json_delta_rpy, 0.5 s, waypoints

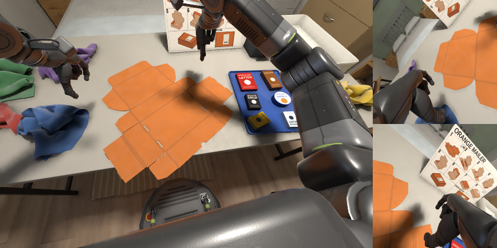R 616 -193 915, -16 -1 -99, 98 -14 -16, 43, tips 15 6 122, 16 83 118, 6 44 75, -10 40 66, -21 39 60. L 514 227 916, -11 13 -98, -96 24 14, 43, tips 15 -6 122, 16 -83 118, 6 -44 74, -10 -40 67, -21 -39 59. Base. Camera 145 -16 1245, 45 -14 -88, -22 -97 4

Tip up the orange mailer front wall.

{"right": {"position": {"x": 0.0, "y": 0.2, "z": -0.1}, "grip": 0.28, "thumb": {"thumb_x": 0.7, "thumb_y": 12.7, "thumb_z": -14.8}, "index": {"index_x": 0.7, "index_y": -9.6, "index_z": -10.5}, "middle": {"middle_x": 0.0, "middle_y": 0.0, "middle_z": -2.0}, "ring": {"ring_x": 0.0, "ring_y": 0.0, "ring_z": -1.5}, "little": {"little_x": 0.1, "little_y": 0.0, "little_z": -1.0}}, "left": {"position": {"x": -5.3, "y": 8.0, "z": -1.2}, "rotation": {"roll": 1.5, "pitch": 1.3, "yaw": -3.0}, "grip": 0.28, "thumb": {"thumb_x": 0.7, "thumb_y": -12.7, "thumb_z": -14.8}, "index": {"index_x": 1.2, "index_y": 9.6, "index_z": -10.5}, "middle": {"middle_x": 0.0, "middle_y": 0.0, "middle_z": -1.1}, "ring": {"ring_x": 0.0, "ring_y": -0.5, "ring_z": -1.5}, "little": {"little_x": 0.3, "little_y": 0.0, "little_z": 0.0}}}
